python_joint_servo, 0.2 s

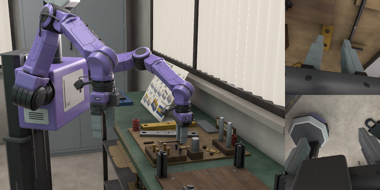R joints 165 -14 -33 111 44 -78 -18, 417 -385 1022, 0 0 -100, 0 -100 0, 94. L joints 105 17 61 73 87 86 -125, 581 87 829, -1 0 -100, -52 85 1, 34. Torso joints 658. Base. Camera 816 -1388 1404, -26 93 -25, 96 27 0
right.servo_j([2.887, -0.249, -0.578, 1.936, 0.761, -1.355, -0.310])
right.gripper.move(0.094)
left.servo_j([1.830, 0.304, 1.064, 1.273, 1.517, 1.496, -2.184])
left.gripper.move(0.034)
torso.move(0.658)
base.move(0.000, 0.000, 0.000)

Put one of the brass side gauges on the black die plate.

right.servo_j([2.888, -0.249, -0.578, 1.935, 0.762, -1.356, -0.309])
left.servo_j([1.789, 0.256, 1.067, 1.202, 1.517, 1.478, -2.206])
